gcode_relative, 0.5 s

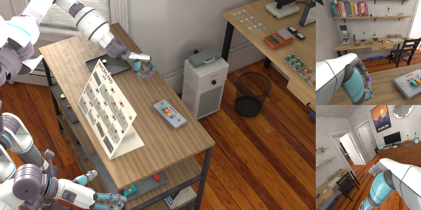R 653 -322 512, 41 70 -58, 88 -48 4, 119, tips 21 -14 152, 30 130 154, 6 130 155. L 490 607 93, 43 -25 -87, -63 -77 -9, 4, tips 24 -39 134, 27 -72 136, 9 -55 81. Base. Camera 990 -926 1702, -18 63 -75, 95 30 2

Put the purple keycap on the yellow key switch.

T2 G91 G1 X93.2 Y-66.5 Z2.8 A3.2 B11.2 C4.8 S0.0
